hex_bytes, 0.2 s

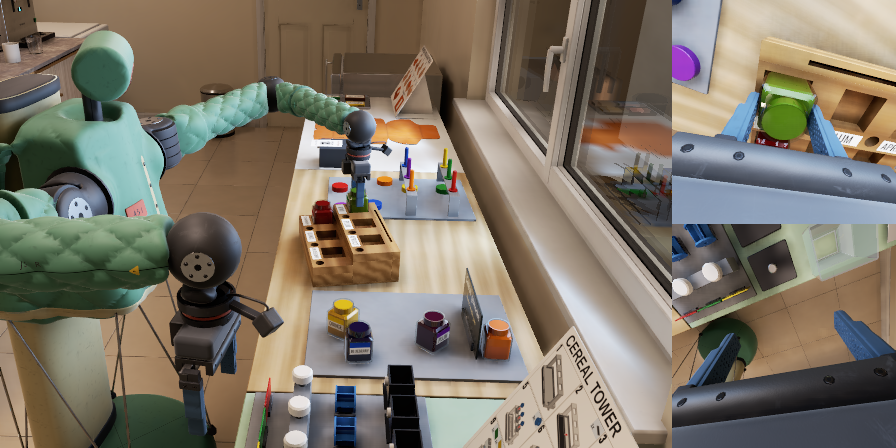R -148 569 685, 0 100 0, -17 0 -99, 110. L 73 737 1733, 0 100 0, 16 0 -99, 56. Base. Camera 860, 1 43 90, 100 -2 0

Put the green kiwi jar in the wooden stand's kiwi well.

8008008008008008000007FD8018398008008009A7800800800
